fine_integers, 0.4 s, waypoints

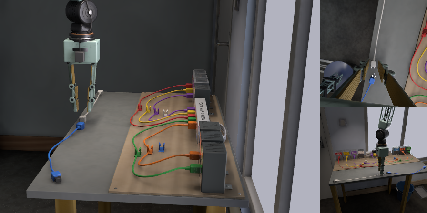R 464 489 865, 0 0 -100, 100 5 0, 36. Base. Camera 820 -1160 1330, -4 96 -27, 100 5 3
46378,48856,86534,-21610,-22758,23,3608,0,0,0

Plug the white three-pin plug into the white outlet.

46332,48784,83344,-21771,-22616,33,3604,9,-3,0
